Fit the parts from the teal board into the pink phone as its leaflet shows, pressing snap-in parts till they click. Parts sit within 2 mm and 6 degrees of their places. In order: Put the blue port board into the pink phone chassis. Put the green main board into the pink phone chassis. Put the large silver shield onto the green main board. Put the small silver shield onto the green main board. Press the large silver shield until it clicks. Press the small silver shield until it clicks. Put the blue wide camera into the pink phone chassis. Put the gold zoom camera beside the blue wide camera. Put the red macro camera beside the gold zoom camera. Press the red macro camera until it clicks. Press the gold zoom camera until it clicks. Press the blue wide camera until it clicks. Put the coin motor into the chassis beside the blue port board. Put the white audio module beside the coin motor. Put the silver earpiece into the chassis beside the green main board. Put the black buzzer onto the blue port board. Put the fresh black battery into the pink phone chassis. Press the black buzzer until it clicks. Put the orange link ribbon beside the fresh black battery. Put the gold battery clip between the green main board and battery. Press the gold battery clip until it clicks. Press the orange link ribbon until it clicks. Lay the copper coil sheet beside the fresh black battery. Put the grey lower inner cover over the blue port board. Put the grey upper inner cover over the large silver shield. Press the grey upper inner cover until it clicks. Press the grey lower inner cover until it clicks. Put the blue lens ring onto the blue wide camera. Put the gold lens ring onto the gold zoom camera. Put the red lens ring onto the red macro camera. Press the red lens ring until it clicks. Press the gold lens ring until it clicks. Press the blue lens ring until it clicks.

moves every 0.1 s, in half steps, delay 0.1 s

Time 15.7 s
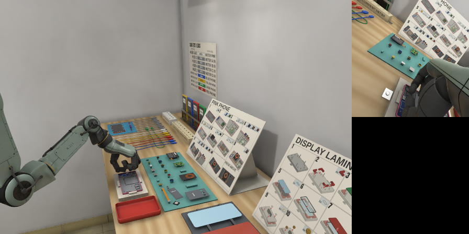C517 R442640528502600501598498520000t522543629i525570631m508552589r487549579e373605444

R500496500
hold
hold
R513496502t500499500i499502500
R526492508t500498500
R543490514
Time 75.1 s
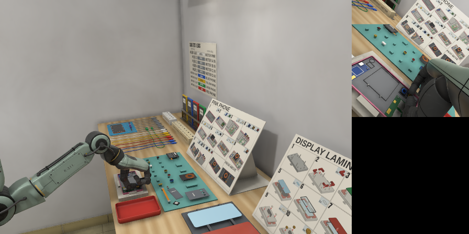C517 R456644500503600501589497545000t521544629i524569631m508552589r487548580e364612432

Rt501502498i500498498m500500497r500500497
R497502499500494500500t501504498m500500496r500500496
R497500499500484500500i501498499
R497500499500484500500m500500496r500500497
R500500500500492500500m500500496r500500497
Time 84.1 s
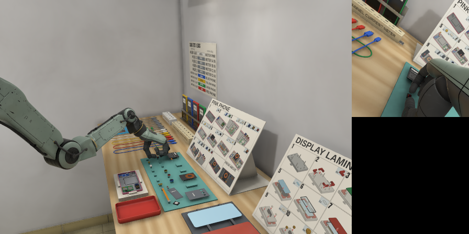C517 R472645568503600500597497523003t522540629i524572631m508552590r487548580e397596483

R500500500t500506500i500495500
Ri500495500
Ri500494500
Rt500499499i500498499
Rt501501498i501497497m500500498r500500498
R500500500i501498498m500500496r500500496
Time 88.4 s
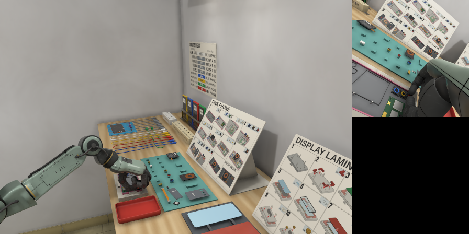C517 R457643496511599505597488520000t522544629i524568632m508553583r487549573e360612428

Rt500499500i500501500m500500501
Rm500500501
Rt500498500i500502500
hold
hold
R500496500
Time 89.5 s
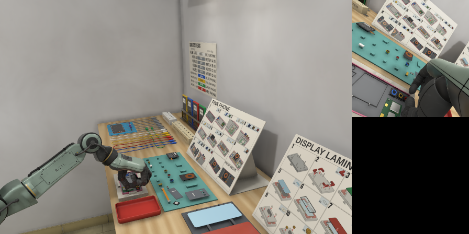C517 R457640496511599505597488520000t522542629i524570631m508552585r487549575e360612429

R500484496r500500502
Rm500500503
R500500500r500500501
hold
Rt501500500i500500501
Rt515506502i499512507m499499505r500500502
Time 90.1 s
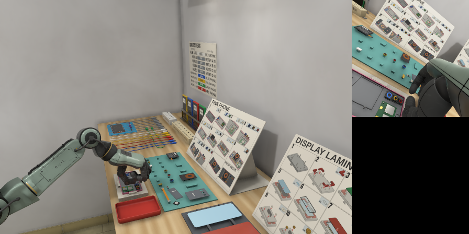C517 R458636495511599505597488520000t522543628i524570630m508552589r487548580e361612429

Rt540523499i497545512m498511535r500499519
Rt552542487i503574502m495561560r496531556
Rt541556470i510580480m498614536r492592554
Rt511558461i510553474m500610498r492616518
Rt490542469i508523483r496586483
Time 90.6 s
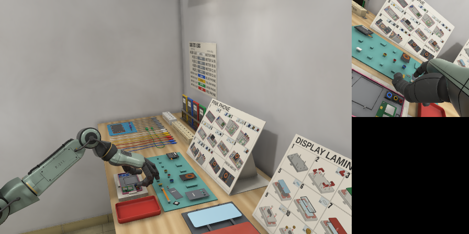C517 R458636495511599505597488520028t579583618i526646636m504614652r482582639e361612429

Rt490519485i503504496
Rt495501501i498491510m500499500r500510491
Rt498482512i490456530m499454520r500478513
Rt487465516i489419532m500398504r504416516
Rt473452509i493411518m502391462r508386476
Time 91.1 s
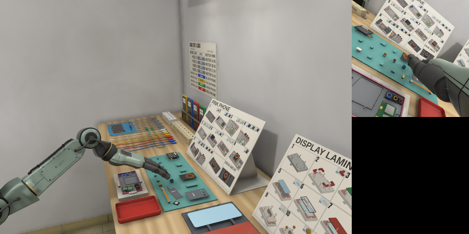C517 R458636495511599505597488520022t571617595i529655633m505662639r478663626e361612429

Rt463452496i500435501m503432441r508415444
Rt471466492i502466495r504467446
Rt484483496i501489497
Rt493497497m500499496r500500492
R500500500502502499500t497498498i500496499
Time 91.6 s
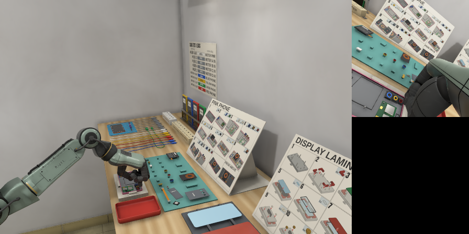C517 R458636495511599505597488520000t530555598i523562650m508553591r486548583e361612429

R498496501502510496500i500498499
R498494501499518491500i500498499
R495494503499524487500
R491496505501526486500i500498500
R490498506498528485500
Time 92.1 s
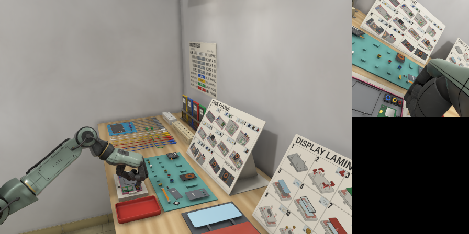C517 R457635495518598504598482508000t527553597i523557649m508552590r487548580e361612428

R491500508498530485500i500499500
R493502509498530485500i500501500
R493506509495528484500
R492508507493528485500
R494508506493530485500i500502501
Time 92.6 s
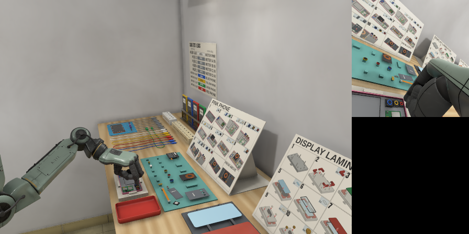C517 R456635497533594495593467481000t527552597i523556648m508552590r487548580e365612430

R496508505495528487500
R498510504494524490500
R499508503495520491500i500501500
R498506501496516493500
R498508501496508498500
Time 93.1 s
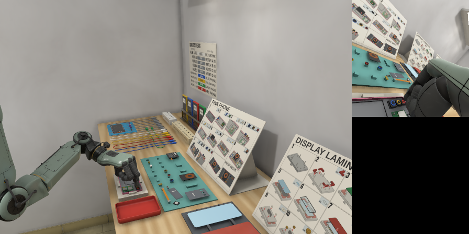C517 R455637497541589481580455462000t527552597i524557649m508552590r487548580e370613438

R500512500i499502501
R502516499
R502518499i500501500
R500518500
R500520500
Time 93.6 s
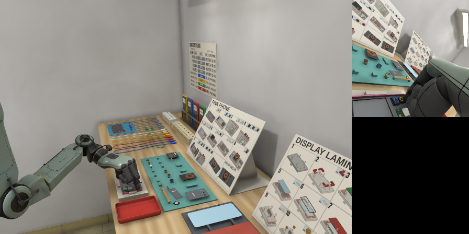C517 R455640497542588478578453459000t527553597i523558649m508552590r487548580e370612440

R502522499i499502501
R502524499i499502501
R503524498499500503500i500501500
R504520495i500497499
R504512495i501494498
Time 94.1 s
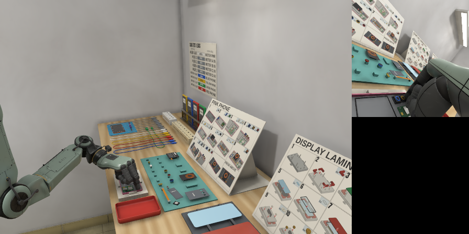C517 R454640498543588479578452459000t527553597i522562650m508552590r487548580e370612440

R502502496
R502492496i501496499
R501484502
R495484515i500498499
R492492526i500501500
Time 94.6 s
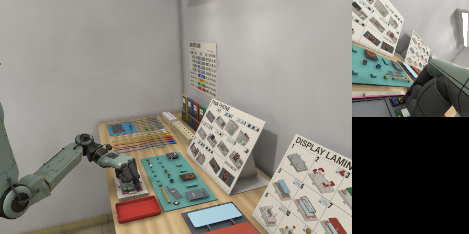C517 R455638497542588479578453459000t527552597i524556648m508552590r487548580e370613440

R495504519
R499512505
R500516500i499501501
R499518498
R499518498i499502501
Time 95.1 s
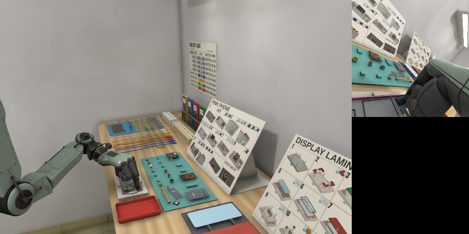C517 R454639501542588478578453459000t527553597i523557649m508552590r487548580e371612443

R501522497i500501500
R502524496i500498499
R504524495
R504526495i501495499
R504524495
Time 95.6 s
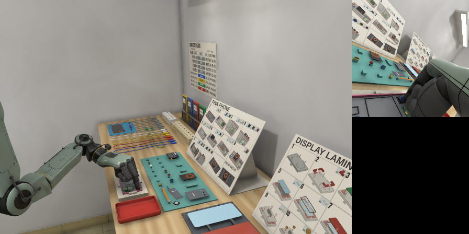C517 R453640502543588479578452459000t527553597i523560649m508552590r487548580e371612443

R504514495i501494498
R504504495i501496499
R505492497i501496499
R500484500i500496499
R495484515i500499499
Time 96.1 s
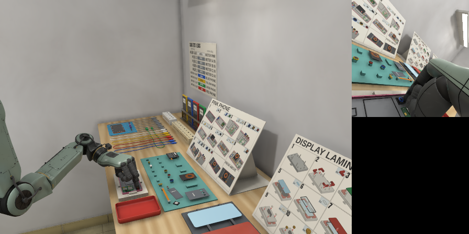C517 R454639501542588479578453459000t527553597i524556649m508552590r487548580e371612443

R490492529i500501500
R493504523
R498514508i500499500
R502516499i500499500
R501518497i499500500
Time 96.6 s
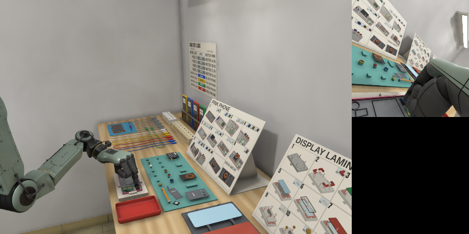C517 R452639505542588478578453459000t527553597i524556648m508552590r487548580e372612446

R499518498i500501500
R499522498i500501500
R501524497i500501501
R502526496i499503501
Ri500501500
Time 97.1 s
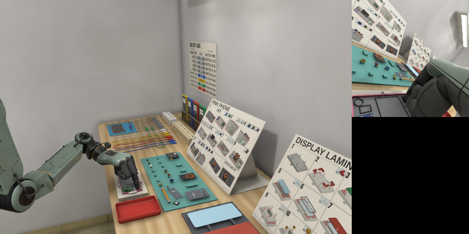C517 R452640506543588479578452459000t527553597i523559649m508552590r487548580e372612446

R506522494i500498499
R506514494i500499500
R504502495
R504492495
R502484496i500499500
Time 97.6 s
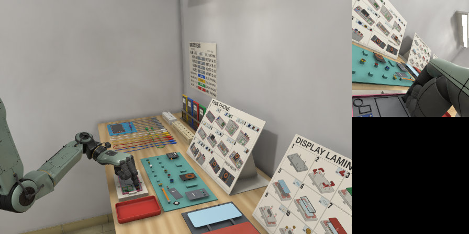C517 R452640506542588479578453459000t527552597i523557649m508552590r487548580e372612446

R499486498i500501500
hold
Ri500501500
Ri500499500
R502498499501500502500i500498500
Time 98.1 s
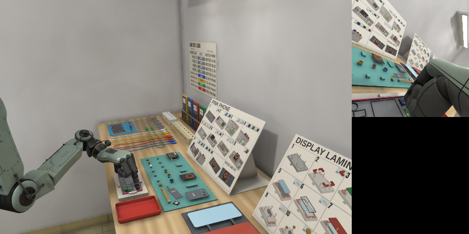C517 R452638505542588479578453459000t527553597i523558649m508552590r487548580e372612446

R502492499504500507500i500499500
R501486497507500515500i500501500
R501480495511500522500
R504480491513500525500
R503484482514500527500
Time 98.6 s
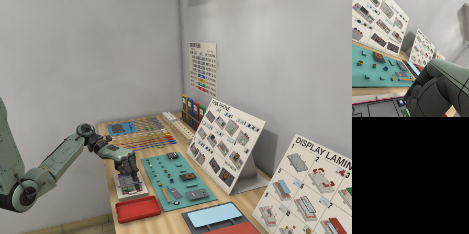C517 R452635505532593483583464457000t527552597i523556649m508552590r487548580e373612447

R501490478514500527500
R501494478513500525500
R499498479511500522500
R499500482509502518500
R501500486505502513500
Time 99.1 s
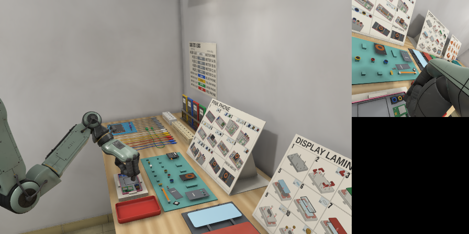C517 R451633500509600496589490455000t527552597i523556648m508552590r487548580e375612446

R501498495504500507500
R501500497
hold
R500500500
Rt500501500
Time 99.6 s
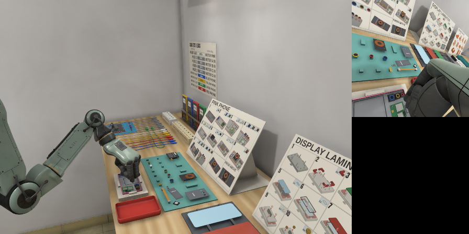C517 R451633498502600499589498454000t527552597i523556648m508552590r487548580e375612445

Rt499501508i498512503
Rt497492534i496534506
Rt494464550i496553503
Rt494443540i498551499
Rt496446516i500538494
Rt498470501
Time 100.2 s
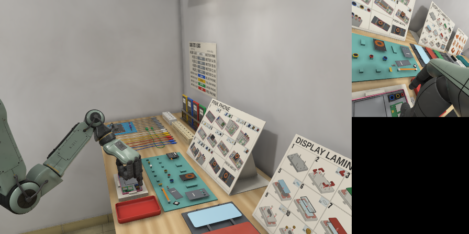C517 R451633498502600499589497454040t521520647i520604653m508552590r487548580e375612445

Rt499487498
Rt500495499
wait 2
R500496504500496500500t500501501i499500500
R502494511500494500500t500505501i500497500
R503494517500492500500t500508501i500494500
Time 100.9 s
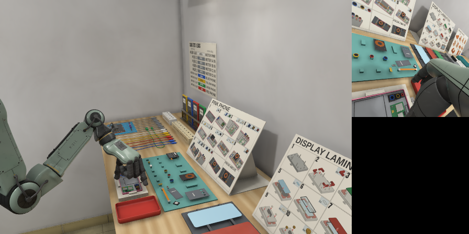C517 R451632499502600499589497455079t520487648i520619650m508552590r487548580e375612446

R503496521500490500500t500510501i500491500
R505496527500486500500t500510500i500491499
R507496531500484500500t500510500i500490500
R507496535500482500500t500510500i500490496
R508496540500482500500t500509499i500490490
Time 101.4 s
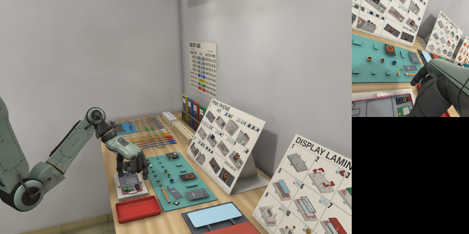C517 R452631505502600499594497465058t520502649i520606650m508552590r487548580e377611448

R508498540500482500500t500510493i501491485
R509500542502480499500t501510486i502492485
R509498542502480499500t501510483i502491491
R508498540500480500500t502508487i502491496
R508500540501480502500t501509493i501490499
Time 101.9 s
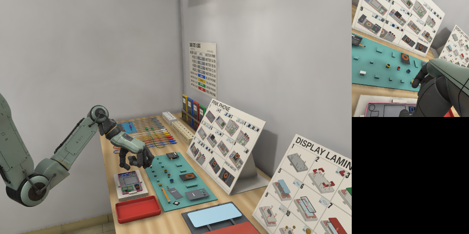C517 R455630517503600499598497483032t521519636i522589631m508552590r487548580e380611453

R509500542503480501500t500509497i501490499
R508500540502480499500t500508499i501493500
R508498540502480499500t500506500i500495500
R508500540502480499500t500506500i500496500
R508500540500482500500t500508500
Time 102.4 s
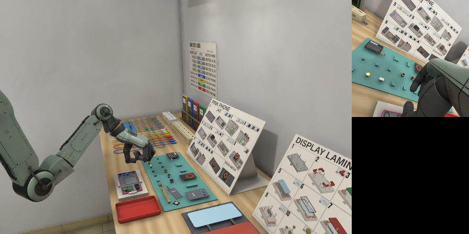C517 R457630528502600500600498502013t522532629i524576631m508552589r487548580e383609457

R509500542500482500500t500498499r500500499
R509500542502480499500t500498499i500497499m500500497r500500497
R508502540502480499500t500499500i500499500m500500501r500500499
R509502539502480499500t500503500m500500501r500500501
R508506540503480501500t500504501
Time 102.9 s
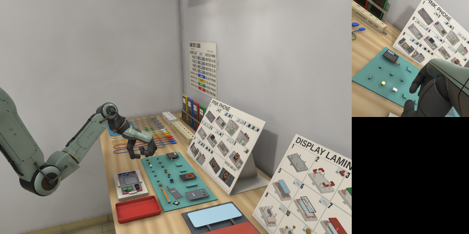C517 R459631540503600500598497521008t522535628i524572630m508552588r487548578e386608462

R508508540503482501500t501500500
R506510538500482500500t500501499i500498499m500500498r500500498
R507514535500480500500t500501500i500501500m500501500r501500500
R508516533502482499500t500501500i500499500m500500501r500500501
R506518526502484499500t500501500i500499500m500500499r500500499
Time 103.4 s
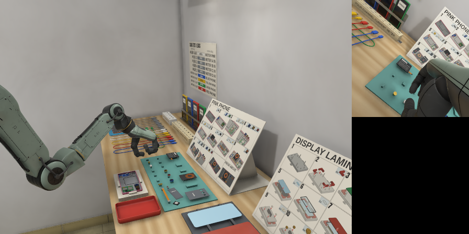C517 R461633551502600500592498539005t522538628i524572630m508552588r487548579e389606467

R502520520502486499500t500501499m500500496r500500497
R501522513502488499500t500501500i500501500m500500501r500500501
R502520508503490501500t500502501r500500502
R502518503501492502500
R501514502500494500500t500501500
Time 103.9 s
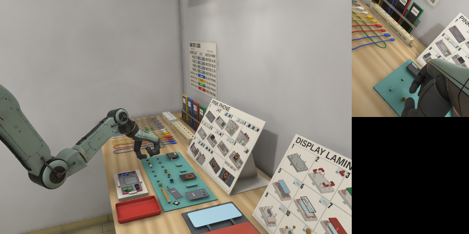C517 R462639556502600501586497550004t522539628i524572630m508552589r487548580e390605467

R500510500502494499500
hold
R500502500500500500500
hold
hold
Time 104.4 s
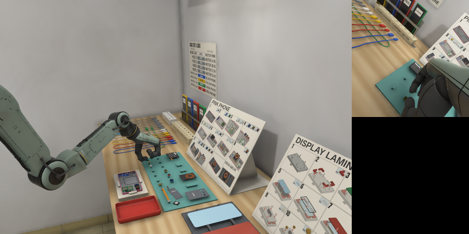C517 R463641556502600502584497554003t522540628i524573630m508552590r487548580e390605467

R498506501
R500514500
R500516500
R499514498
R499508498
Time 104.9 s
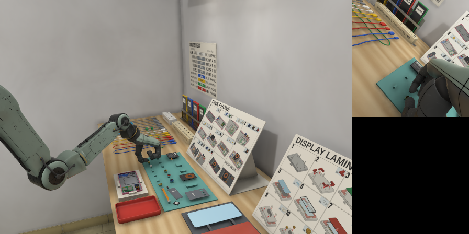C517 R463644556502600502584497554003t522540628i524573630m508552590r487548580e390606466

R500502500
hold
Rt500503500i500497500
Rt500504500i500495500
Rt500504500
Rt500504500i501495500
